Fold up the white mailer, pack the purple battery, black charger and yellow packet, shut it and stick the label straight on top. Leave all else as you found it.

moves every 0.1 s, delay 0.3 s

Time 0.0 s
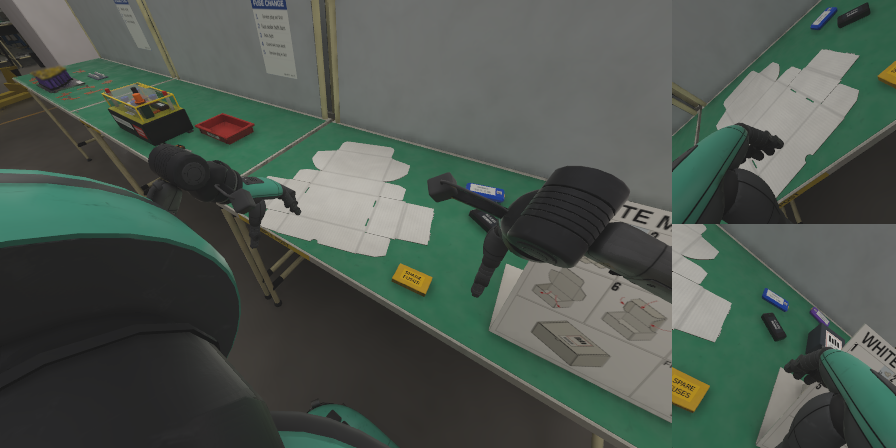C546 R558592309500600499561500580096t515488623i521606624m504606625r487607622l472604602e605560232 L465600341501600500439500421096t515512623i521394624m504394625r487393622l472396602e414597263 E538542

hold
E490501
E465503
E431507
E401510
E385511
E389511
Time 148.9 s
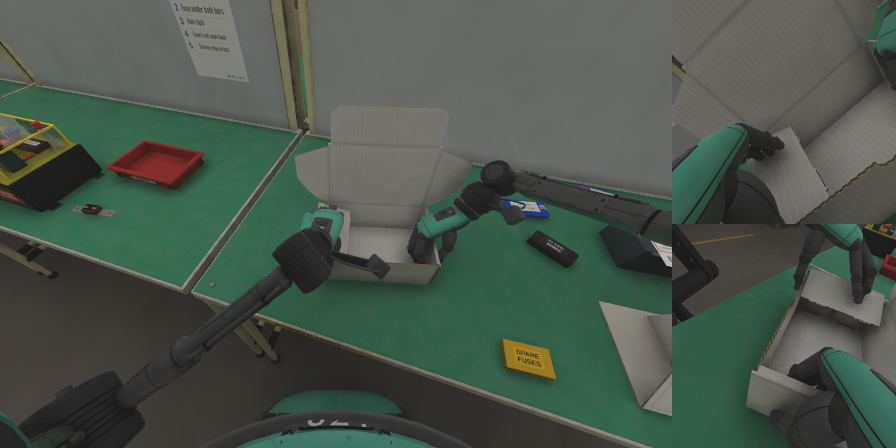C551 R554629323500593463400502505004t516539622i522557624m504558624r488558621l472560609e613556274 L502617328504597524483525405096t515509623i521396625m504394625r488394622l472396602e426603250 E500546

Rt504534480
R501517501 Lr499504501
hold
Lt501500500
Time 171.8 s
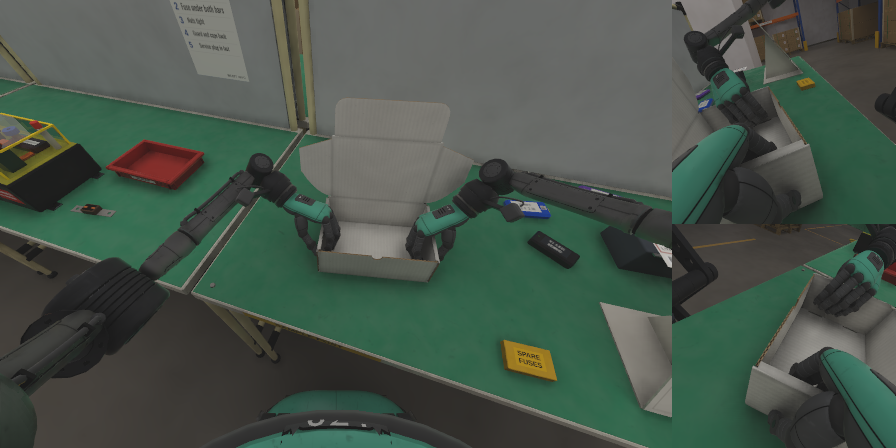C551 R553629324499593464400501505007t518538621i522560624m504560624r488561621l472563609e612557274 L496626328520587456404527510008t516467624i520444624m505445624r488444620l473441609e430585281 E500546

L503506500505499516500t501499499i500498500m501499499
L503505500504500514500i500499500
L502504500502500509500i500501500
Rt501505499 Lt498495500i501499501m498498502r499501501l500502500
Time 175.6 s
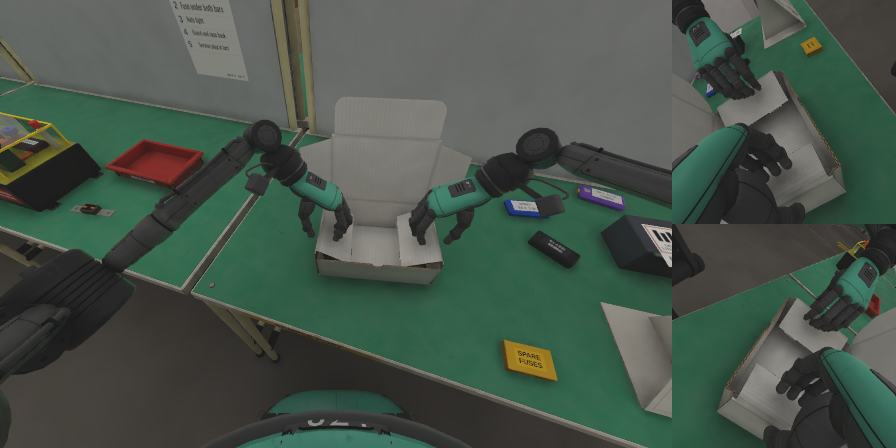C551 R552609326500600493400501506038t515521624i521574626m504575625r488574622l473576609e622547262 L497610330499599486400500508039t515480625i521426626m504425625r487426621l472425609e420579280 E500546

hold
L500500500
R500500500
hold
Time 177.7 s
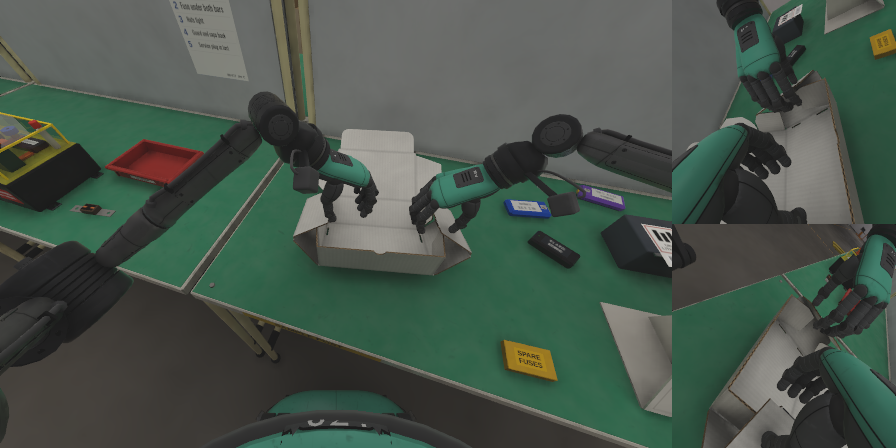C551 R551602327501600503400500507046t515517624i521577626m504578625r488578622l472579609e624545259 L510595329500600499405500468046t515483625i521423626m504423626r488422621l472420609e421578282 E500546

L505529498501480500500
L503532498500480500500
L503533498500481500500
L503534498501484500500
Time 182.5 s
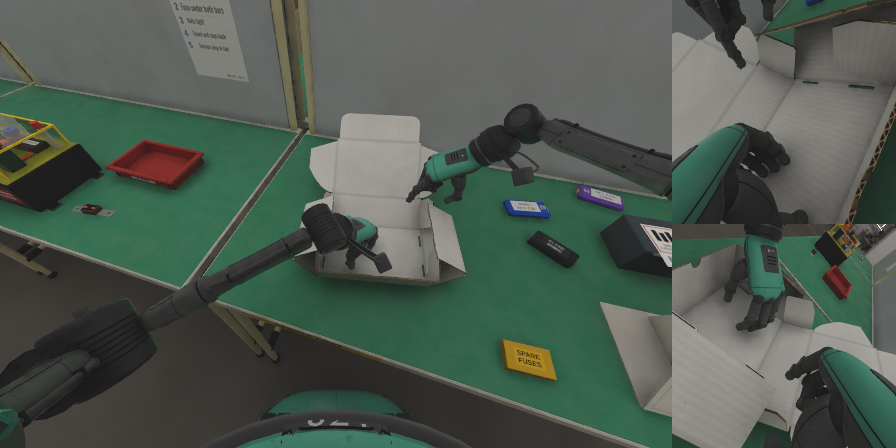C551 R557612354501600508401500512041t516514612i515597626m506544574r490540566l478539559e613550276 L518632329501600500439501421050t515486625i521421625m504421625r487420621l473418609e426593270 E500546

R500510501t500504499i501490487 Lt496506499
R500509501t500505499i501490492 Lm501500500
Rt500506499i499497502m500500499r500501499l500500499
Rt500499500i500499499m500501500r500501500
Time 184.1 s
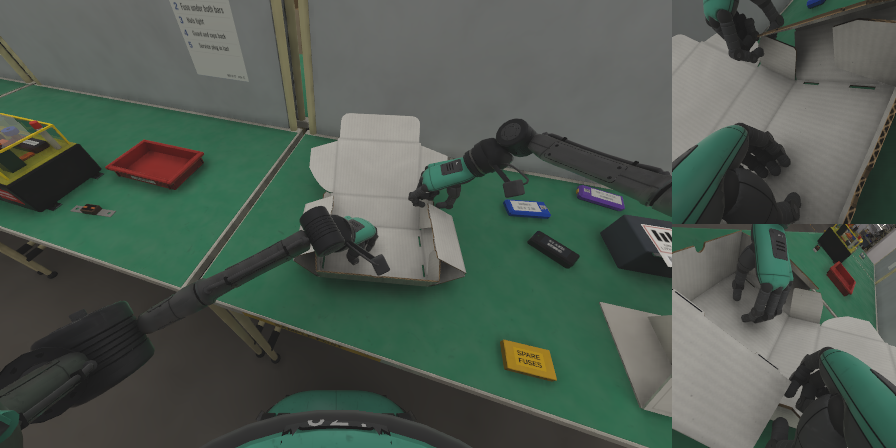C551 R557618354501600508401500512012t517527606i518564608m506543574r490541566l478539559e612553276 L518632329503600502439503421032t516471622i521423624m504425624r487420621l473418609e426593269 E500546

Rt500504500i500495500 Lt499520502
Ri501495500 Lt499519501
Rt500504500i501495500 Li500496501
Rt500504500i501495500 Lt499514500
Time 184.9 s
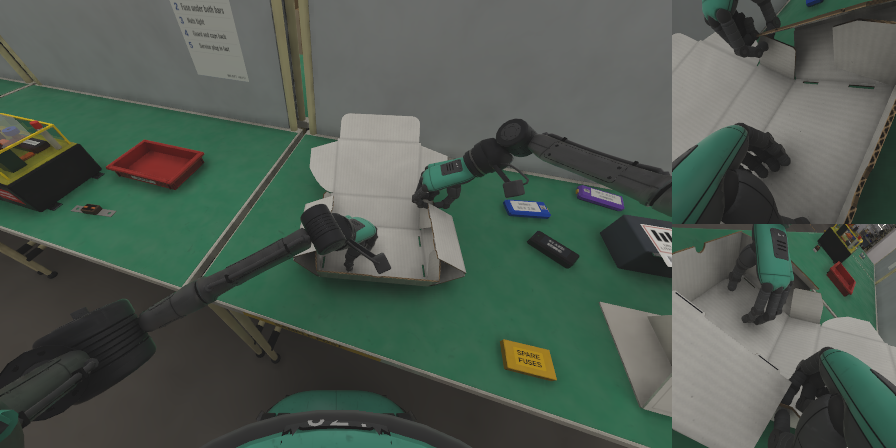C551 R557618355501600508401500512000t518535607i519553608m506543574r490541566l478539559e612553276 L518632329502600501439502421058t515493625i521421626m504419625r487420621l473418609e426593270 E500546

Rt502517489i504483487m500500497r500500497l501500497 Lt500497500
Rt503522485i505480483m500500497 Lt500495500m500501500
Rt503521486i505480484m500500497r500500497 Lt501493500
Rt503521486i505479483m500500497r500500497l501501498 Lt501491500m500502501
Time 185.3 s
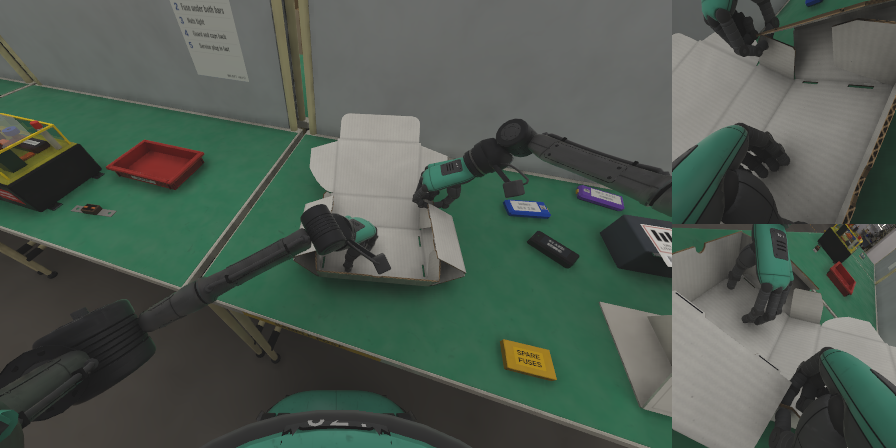C551 R557618354501600508401500512000t518536606i519552608m506543573r490541565l479539559e612553276 L518632329502600501438502421062t514496625i521420625m504419625r487420621l473418609e426593270 E500546

Rm500500497l501501498 Lt501489500m500503501
R501500501500501499500m500500497r500500497l500501498 Lt501487500m500504501
R494501502496502494500m500500497r500500497l500500498 Lt501486500
R486501503492504488500 Lt501486499m500505500
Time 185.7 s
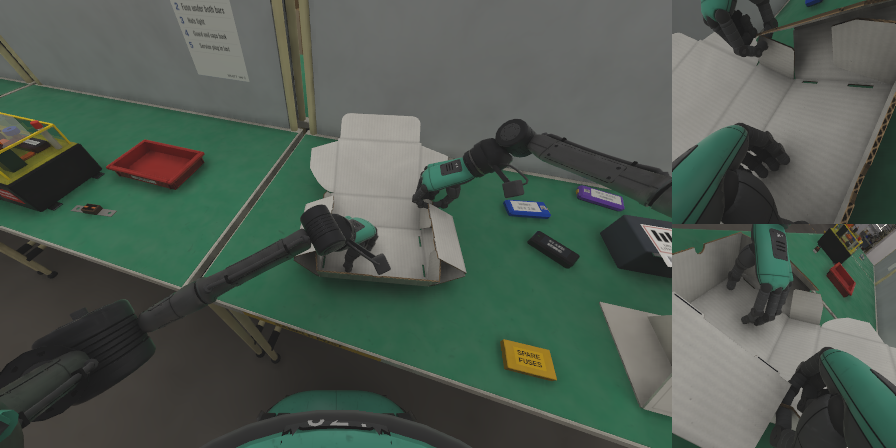C551 R557618355501600508401500511000t518538606i519551608m506543569r490541562l479539556e612553276 L518632329502600501438502421062t514495624i521419625m504418625r487420621l473418609e426593270 E500546

R481502504490507485500m500500497r500501497l500501498 Lt501486499i501500500
R482504505491510485500 Lt501487499m500505500
R484505505493512487500 Lm500505500
R486505505496514489500m500501498r499501499l500501499e484491515 Li500501500
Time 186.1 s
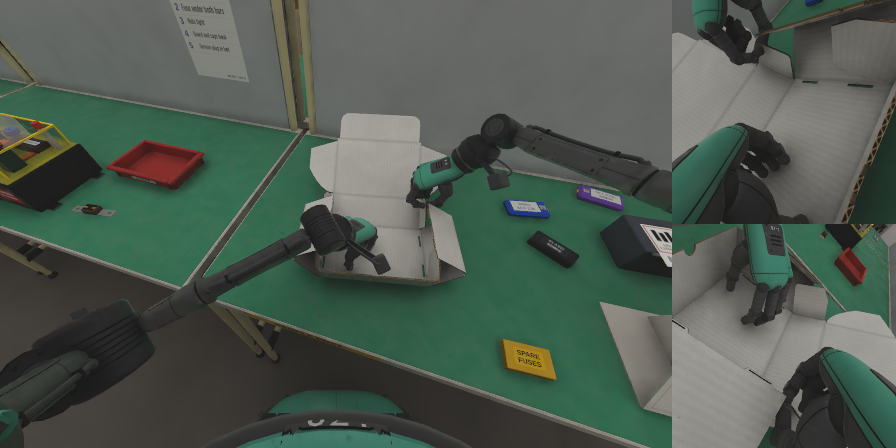C551 R553618355512599501402511515000t518538606i519551608m506543566r491540559l479540553e609552280 L518632329501600501438502421055t515489624i521419626m504418625r487420621l473418609e426593270 E500546

R488505505499515490500
R489505504501516492500 Lt500495500
R490505501505515493500i505479481m500501500r500501499
R493503497509513494500 Lt500498501
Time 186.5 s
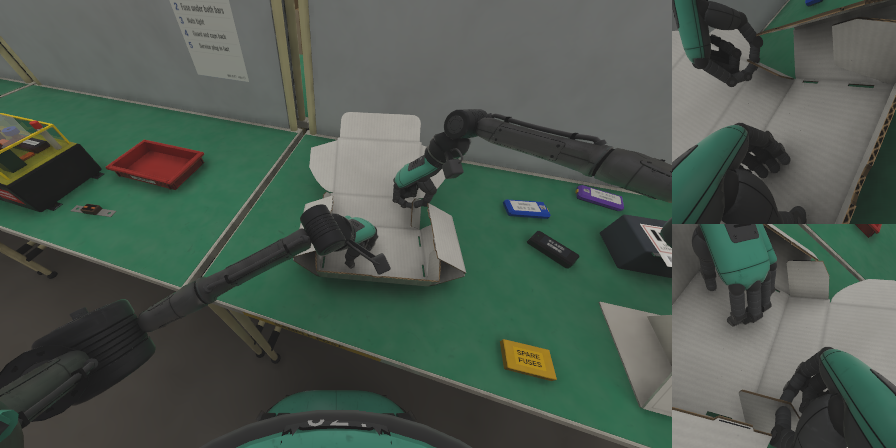C551 R548619356529595489410531531000t518537606i519551609m506544563r490542557l478541552e601549288 L518632329501600501439502421047t515482624i521420625m504421625r487420621l473418609e426593270 E500546

R496502491513508494500 Li499501500
R497501487516504494500 Lt500500501
R498502482516498494500 Lm500501500
R500504479515492493500 Lt501502501
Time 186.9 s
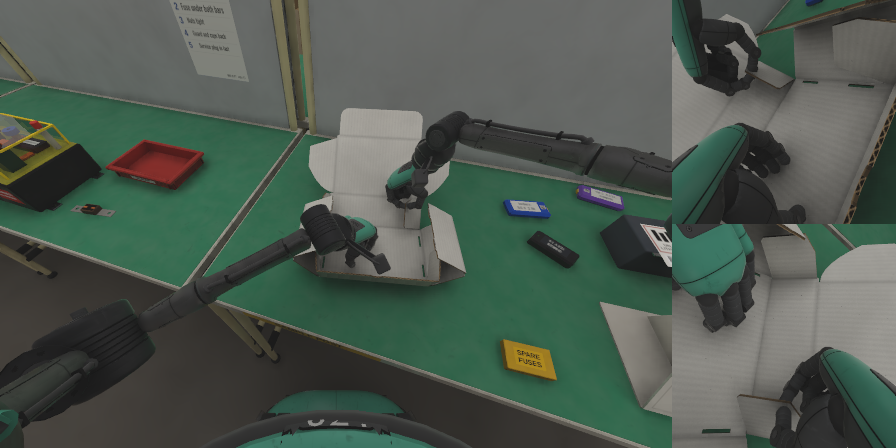C551 R546620356537593491422536552000t518538606i519551609m506545563r490543556l478542551e600546289 L518632329501600501439502421045t515481624i521420625m504422625r487420621l473418609e426593270 E500546

R501508477513489492500 Lt501503501
R502512476513489491500 Lt501504501i500502501m501500501
R503516476513490490500 Lt501505501
R503520477513491490500e507508491 Lt501506501m501499501
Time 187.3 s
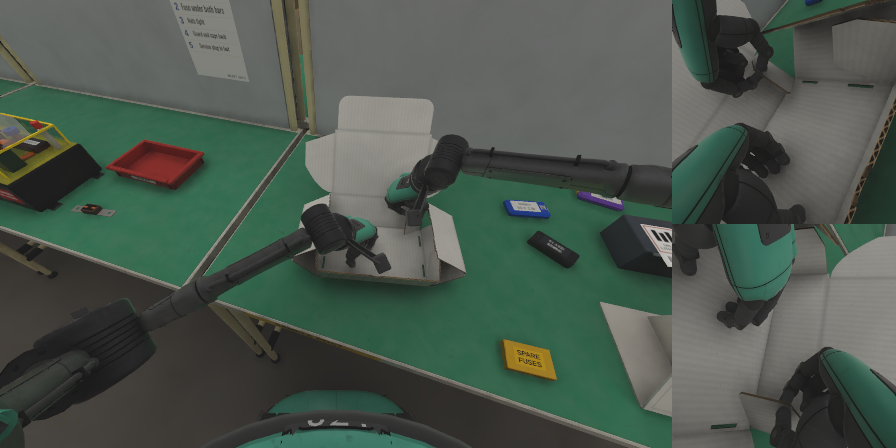C551 R546620349545588514423531556000t518537606i519551608m506545563r490543556l478542551e607545283 L518632329501600500438501421045t515481624i521420625m504422625r487420621l473418609e426593270 E500546

R502517485508493493500 Lt500507501i500502500
R502511494 Lt500508501m500498500
Lt500509501
Lt500510500i500502499
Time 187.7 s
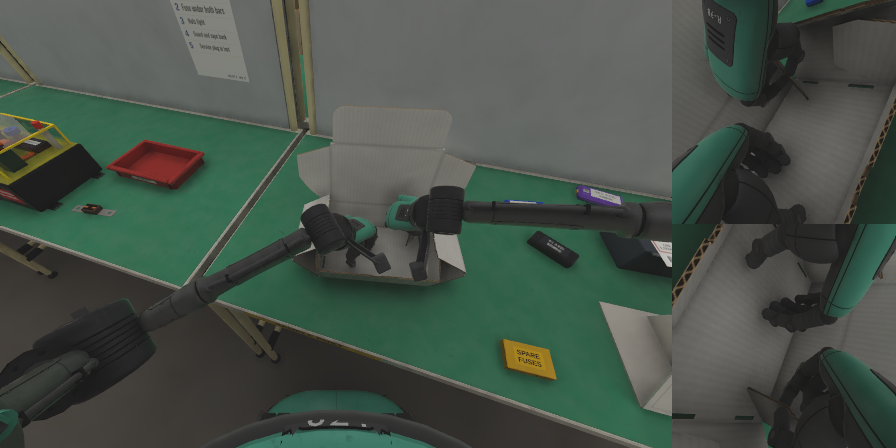C551 R547624341553576538420530552000t519536606i519551608m506545563r490543556l478542551e611547279 L518631329502600501438502421044t515481624i521420626m505422626r487420621l473418609e426593270 E500546

L497511498i500502499r500501500l500501500
R502508500 L496495497499499501500t500514500i500499500m499495500r500498500l500498500
R502509500 L495473496500498501500t500513501i500501500m499497500r500499500l500499500
R502509499 L495456497501494499500t500507500i500494500m499495500r500495500l500497500
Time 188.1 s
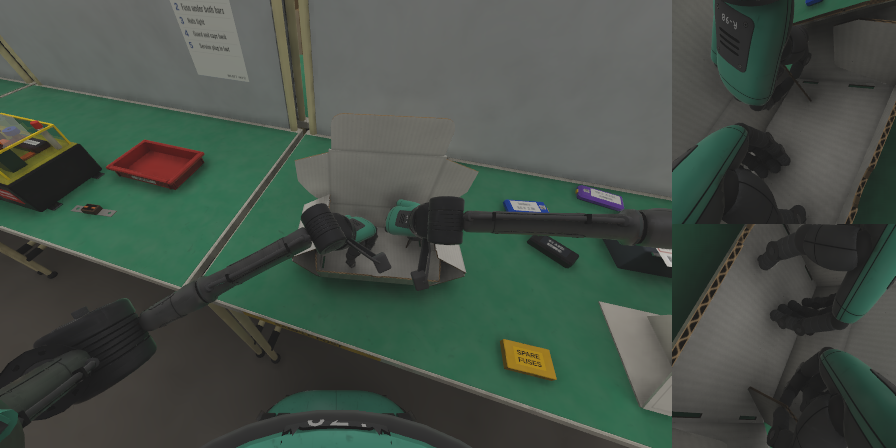C551 R547624340552575540419529551000t520536606i519551608m506545563r490543556l478542551e612547278 L518632329501600501439501421045t515481624i521421625m505422625r487420621l473418609e426593270 E500546

L494455496502490498500t500499500m500497500l500496500e497493506
L493463495503488498500t500499500i500493500m500495500r500494500l500495500
L491469494504487497500l500496500
L489476493504487496500t500503500i500495500m500496500r500495500l500496499
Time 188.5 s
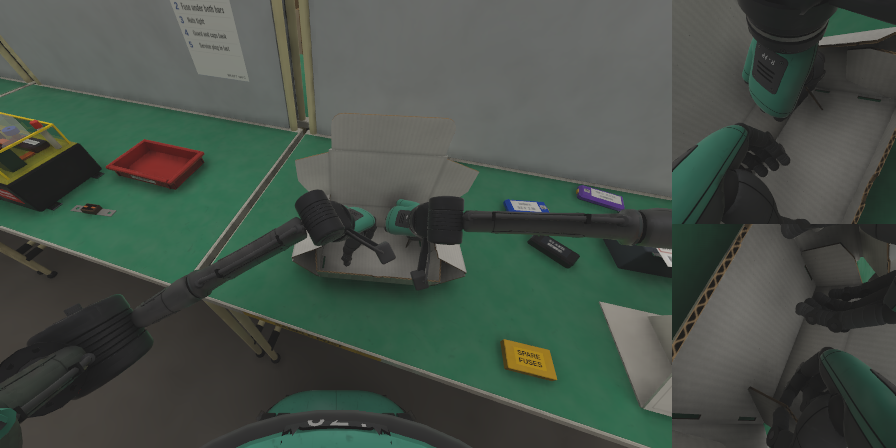C551 R547624341552575540419529551000t520536606i519551607m506545563r490543556l478542551e612547278 L516620327502600501444502417062t515494625i521419625m504417625r487417621l472416609e425592271 E500546

Rt501523485i505480484 L488479493505488495500t500502500i500498500m500498500r500498500l500498500
L488482494506488495500t500505500i500494500m500495500r500495500l500495499
L487486493507488495500t500502500i500498500m500498500r500498500l500498500
L486491493507488496500t500506500i500494500m500494500r500494500l500496498
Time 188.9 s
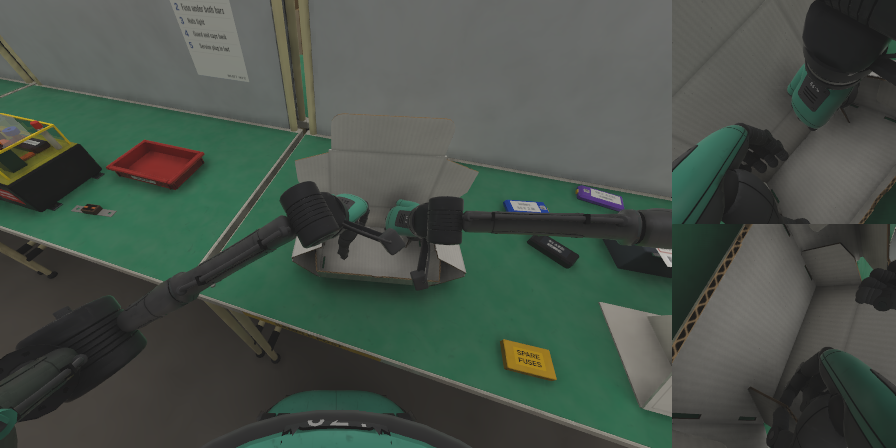C551 R546625341552575540419529551000t520536606i519551607m506545563r490543556l478542551e612547278 L511607324506599508461510409067t515494625i521413625m504412625r487412621l472410609e423592270 E500546

L485496492507488496500t500503500i500498500m500498500r500497500l500498499
L484500492507488496500t500506500i500494500m500494500r500494500l500494498
L483504491508488497500t500502500i500497500m500497500r500497500l500498499
L483509492510488498500t500505500i500495500m500495500r500495500l500496498
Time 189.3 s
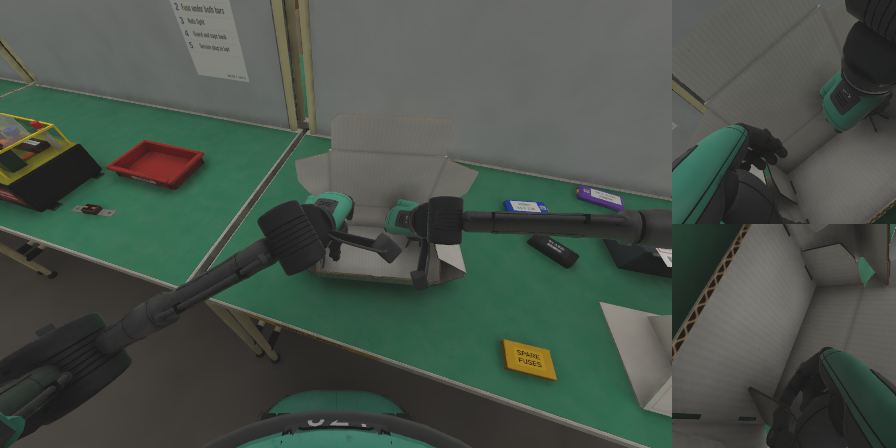C551 R546625341552575540419529551000t520536606i519551607m506545563r490543556l478542551e612547278 L505601321511597520479522405077t515499625i521408625m504407626r487407621l472407608e420593265 E500546

L484513492513489498500e484502478
L486518494515491499500e484500478
L490522496516493500500i500499500
L496518503507497500500
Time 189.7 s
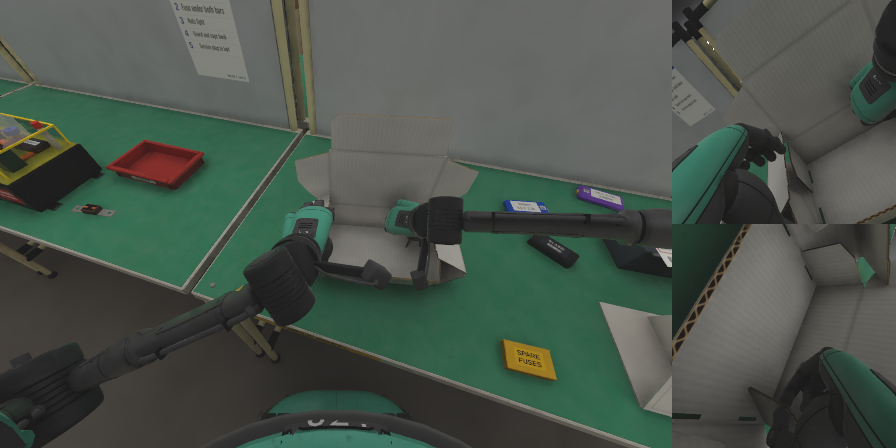C551 R546625341552575540419529551000t520536606i519551607m506545563r490543556l478542551e612547278 L498603318511593535497535407087t515504625i521402625m504403626r487402622l473405607e414596257 E500546

L502511512496499500500
L505505517490500500500
L506504517489500500500
L506505515491500499500
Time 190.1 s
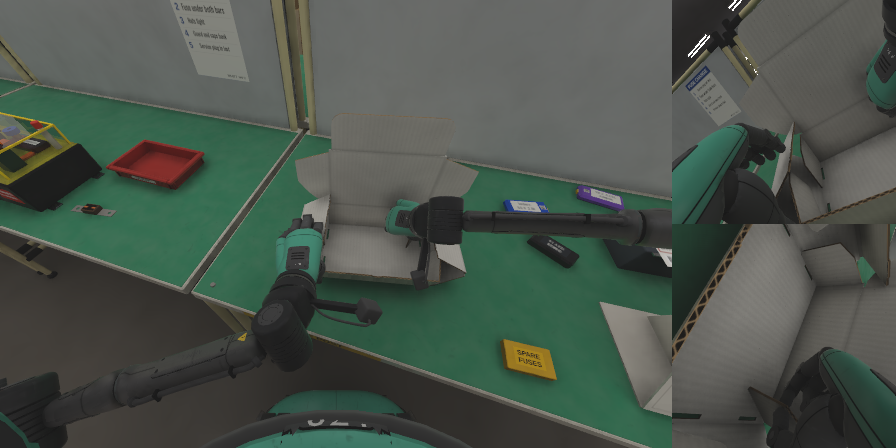C551 R547625341552575540419529551000t520536606i519551607m506545563r490543556l478542551e612547278 L495610318509587549505549413090t515506625i521401625m503401626r487401622l473403606e409596249 E500546

L505505512493500499500
L503505509
L502505507t501499500
L501504505t501498500
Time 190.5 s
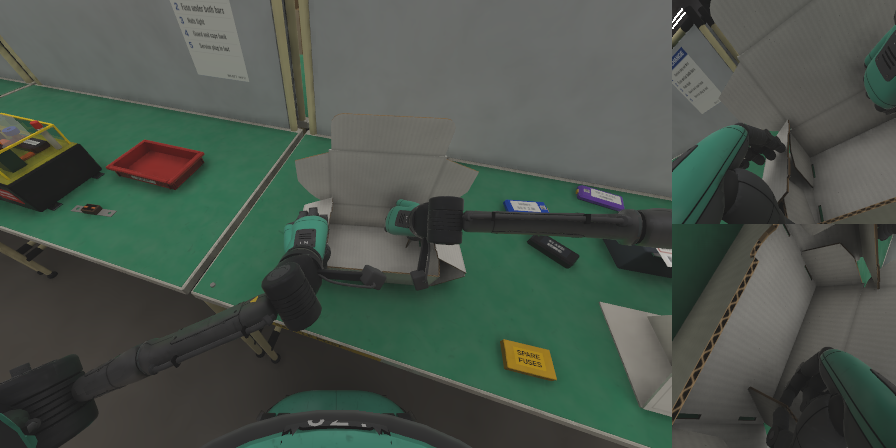C551 R546625341552575540419529551000t520536606i519551607m506545563r490543556l478542551e612547278 L497612323509593536505536407091t515507625i521401625m504401626r487401622l473403606e414597253 E500546

hold
Lt501497500
hold
hold
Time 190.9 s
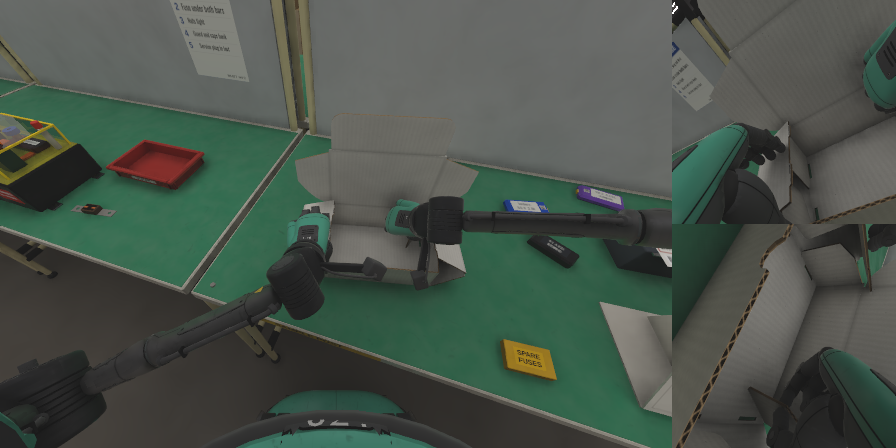C551 R547625341552575540419529551000t520536606i519551607m506545563r490543556l478542551e612547278 L498614325510593534505534406091t515507624i521401625m504401626r487401622l473403606e416597255 E500546

hold
L501501502t501497501
L501501503
hold
L500501503
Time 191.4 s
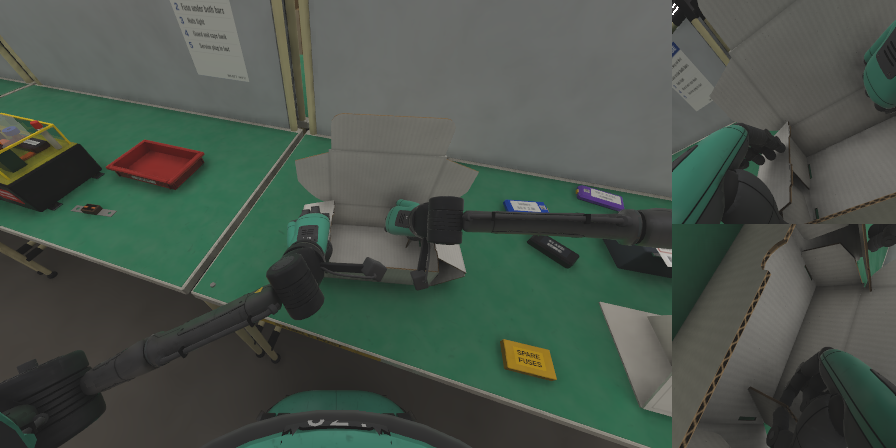C551 R547625341552575540419529551000t520536606i519551607m506545563r490543556l478542551e612547278 L498614325510593535505534406091t515506624i521401625m504401626r487401622l472403606e416597255 E500546

hold
hold
L502502504499500501500
L503504506t500497501
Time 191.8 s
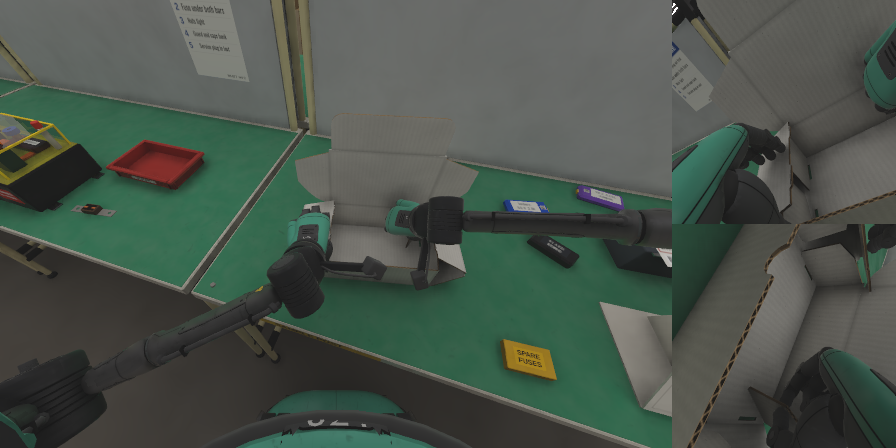C551 R547625341552575540419529551000t520536606i519551607m506545563r490543556l478542551e612547278 L498614326510593535505534406090t515506624i521401625m504401626r487401622l472402606e416597255 E500546

L502507506498499500500
L501509504497499499500
L501510503497500500500t501496501
L501511503497500500500e499499502
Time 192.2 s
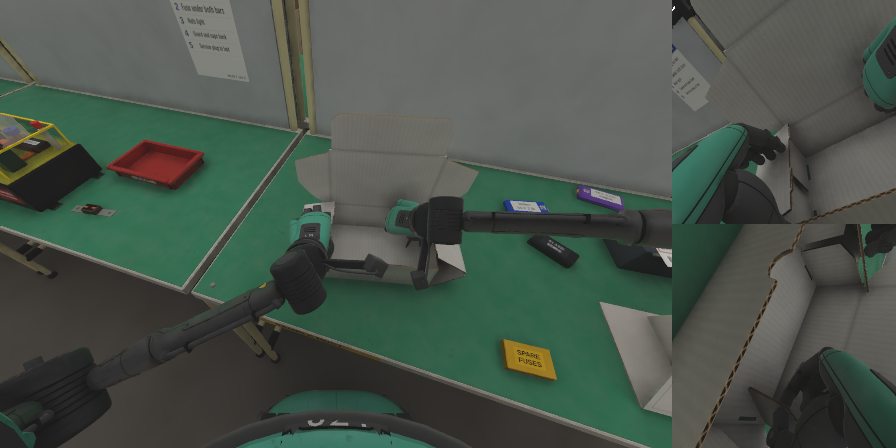C551 R547625341552575540419529551000t520536606i519551607m506545563r490543556l478542551e612547278 L498615327509594534505533406091t515506624i521401625m504401626r487401622l472402606e417597256 E500546

L500513503496500500500i500501500m501500500
L500514503495500500500t501496501
L500514503
Li500503501m501502502
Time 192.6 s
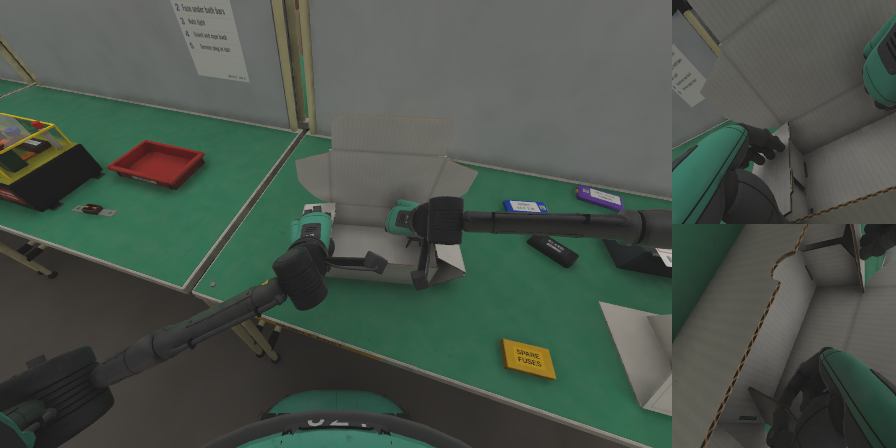C551 R547625341552575540419529551000t520536606i519551607m506545563r490543556l478542551e612547279 L499616328510594532506531405092t514506624i521399625m503400624r487401622l472402606e417597257 E500546

Li500504501
Lm501503503
L500514504t502496500i500505501
R501507500 L500515504m501503503
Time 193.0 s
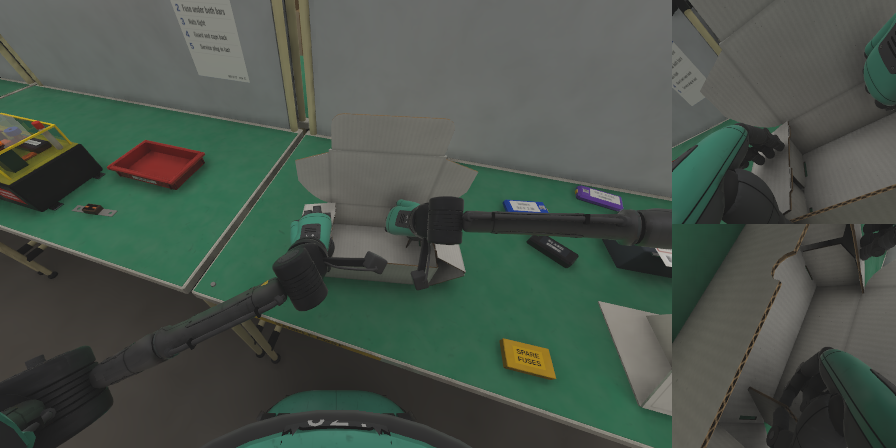C551 R547625341552575540419529551000t520536606i519551607m506545563r490543556l478542551e612547279 L498617328510594532506532405092t515506625i521399625m504399624r487401622l472402606e417597257 E500546

R501505500 L500517503i500505501
R501503500 Lm501503503
R501502500
Lt502495502i499506502
R500502501 Lm501506503
